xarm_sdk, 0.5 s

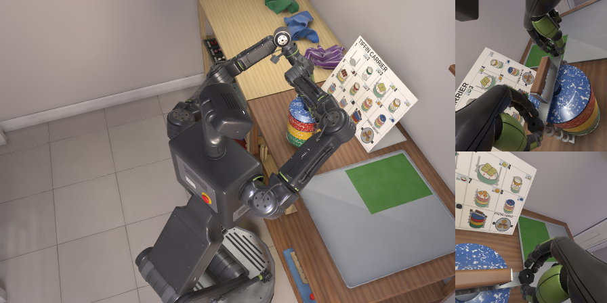R 497 -47 1046, 0 0 -100, 53 -85 0, 24, tips 13 28 124, 24 68 125, 6 67 125, -10 40 61, -21 39 55. L 573 113 1042, 0 0 -100, -31 95 0, 20, tips 15 -29 124, 24 -64 125, 6 -63 125, -10 -42 56, -22 -41 51. Base. Camera -470 -662 2286, 38 47 -80, 74 -67 -4
right.set_servo_cartesian([497.4, -47.1, 1045.9, -179.9, 0.2, 32.3])
right.set_gripper_position(216)
right.move_thumb(12.9, 27.9, 123.6)
right.move_index(23.6, 67.7, 125.0)
right.move_middle(6.0, 66.7, 125.0)
right.move_ring(-9.7, 40.3, 61.0)
right.move_little(-21.2, 39.1, 55.1)
left.set_servo_cartesian([573.3, 113.4, 1042.2, -179.9, 0.0, -162.2])
left.set_gripper_position(180)
left.move_thumb(15.2, -28.5, 123.7)
left.move_index(23.8, -64.3, 124.9)
left.move_middle(6.3, -63.4, 124.7)
left.move_ring(-10.0, -42.5, 55.9)
left.move_little(-21.6, -41.5, 50.9)
base.move(0.0, 0.0, 0.0)

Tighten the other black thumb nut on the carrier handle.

right.set_servo_cartesian([497.7, -48.2, 1044.9, -179.2, -0.1, 93.9])
right.set_gripper_position(195)
right.move_thumb(15.1, 30.0, 124.6)
right.move_index(23.6, 64.8, 125.9)
right.move_middle(6.8, 64.0, 125.2)
right.move_ring(-9.7, 40.4, 66.1)
right.move_little(-21.2, 39.1, 59.1)
left.set_servo_cartesian([573.0, 112.2, 1042.4, -180.1, 0.1, -162.2])
left.set_gripper_position(49)
left.move_thumb(15.8, -38.7, 121.3)
left.move_index(23.1, -60.4, 123.9)
left.move_middle(6.1, -59.7, 122.9)
left.move_ring(-9.8, -42.3, 55.8)
left.move_little(-21.3, -41.5, 50.9)
